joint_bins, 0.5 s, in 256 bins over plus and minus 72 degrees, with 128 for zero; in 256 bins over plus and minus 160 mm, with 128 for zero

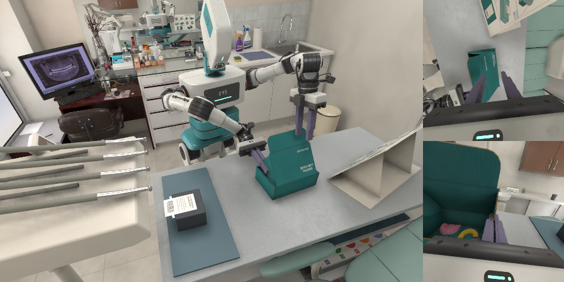R joints 106 -2 -128 112 26 -101 136, 554 -28 103, 98 -13 -17, -13 -99 0, 2. L joints 121 9 -103 49 -67 96 -58, 593 95 259, 17 -2 -99, 98 -11 17, 46. Torso joints 301. Base. Camera 1064 -528 742, -73 36 -58, 47 88 -4

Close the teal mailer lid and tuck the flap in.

128 128 128 128 128 128 128 0 128 137 128 157 126 119 144 91 128 128 128 128
